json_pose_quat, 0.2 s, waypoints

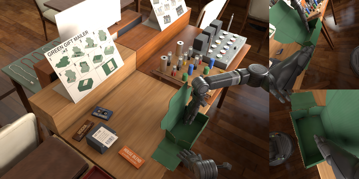R 493 -91 846, -56 -33 -76, 58 51 -64, 28, tips 56 104 74, 26 143 97, 6 151 105, -17 145 98, -40 123 86. L 383 226 840, -7 7 -100, -69 71 10, 31, tips 55 -104 74, 27 -144 97, 4 -155 100, -18 -145 97, -40 -122 85. Base. Camera 307 773 1858, 43 -56 -70, -79 -61 0
{"right": {"position": [0.493, -0.091, 0.846], "rotation": [0.191, -0.408, -0.846, 0.285], "gripper": 0.028, "thumb": [0.056, 0.104, 0.074], "index": [0.026, 0.143, 0.097], "middle": [0.006, 0.151, 0.105], "ring": [-0.017, 0.145, 0.098], "little": [-0.040, 0.123, 0.086]}, "left": {"position": [0.383, 0.226, 0.840], "rotation": [0.021, 0.376, -0.925, -0.045], "gripper": 0.031, "thumb": [0.055, -0.104, 0.074], "index": [0.027, -0.144, 0.097], "middle": [0.004, -0.155, 0.100], "ring": [-0.018, -0.145, 0.097], "little": [-0.040, -0.122, 0.085]}, "base": [0.000, 0.000, 0.000]}

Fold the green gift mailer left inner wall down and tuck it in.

{"right": {"position": [0.486, -0.097, 0.835], "rotation": [0.214, -0.400, -0.831, 0.322], "gripper": 0.013, "middle": [0.004, 0.132, 0.121], "little": [-0.039, 0.122, 0.086]}, "left": {"position": [0.378, 0.228, 0.829], "rotation": [0.010, 0.376, -0.926, -0.034], "gripper": 0.030}}
